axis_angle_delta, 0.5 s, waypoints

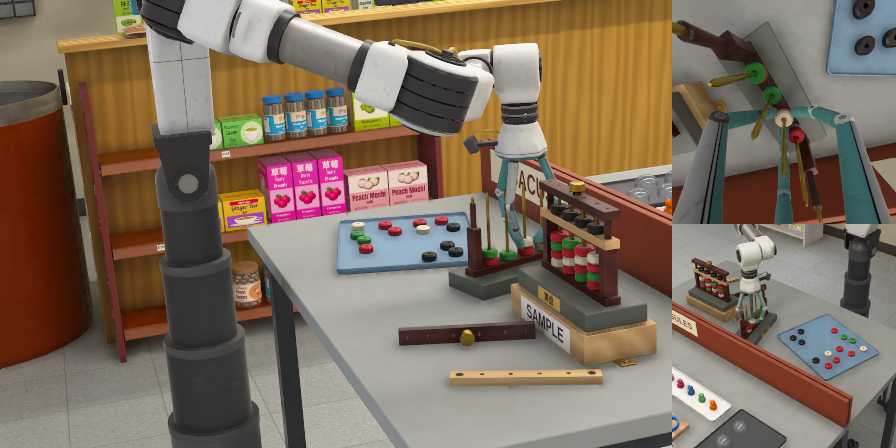R 551 -123 917, 0 -1 -100, 67 75 0, 22, tips 0 -17 199, 15 9 199, -16 9 199. Base. Camera -76 -1769 1468, 18 95 -28, 98 -20 -8

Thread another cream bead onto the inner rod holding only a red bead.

position: 0.0 0.0 -0.2; rotation: -0.27 0.58 0.77 0.5; gripper: 2.6; thumb: 0.0 -0.3 0.0; index: 0.2 0.1 0.1; middle: -0.2 0.2 0.0
base: 0.0 0.0 0.0
